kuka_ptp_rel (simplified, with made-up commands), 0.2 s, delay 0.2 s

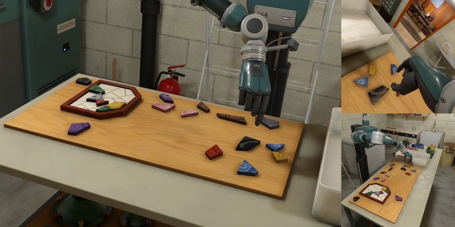R joints 103 18 -116 103 -122 51 -102, 548 85 126, 0 0 -100, 92 39 0, 22, tips 15 21 124, 15 72 126, 7 44 74, -10 41 66, -21 39 60. Torso joints 741. Base. Camera 1687 278 656, -85 -32 -43, -38 92 7

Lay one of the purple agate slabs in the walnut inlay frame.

PTP_REL {A1 -1.18, A2 -0.68, A3 -0.36, A4 1.05, A5 -1.51, A6 -2.87, A7 -2.71}
GRIP(21.5)
